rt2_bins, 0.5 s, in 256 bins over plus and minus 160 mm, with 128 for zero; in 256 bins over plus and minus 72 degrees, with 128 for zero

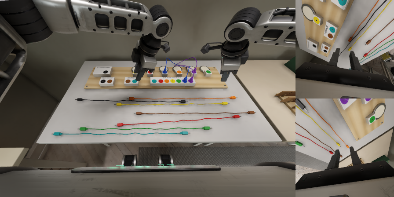R 440 -343 167, 8 -40 -91, 92 -33 22, 32. L 449 40 168, 6 36 -93, -96 -25 -16, 32. Base. Head -1 55. Camera 112 -1 465, 57 -1 -82, -1 -100 0

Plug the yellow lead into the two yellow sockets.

0 100 87 86 98 157 150 182 96 182 84 163 150 112 181 128 128 128 128 128
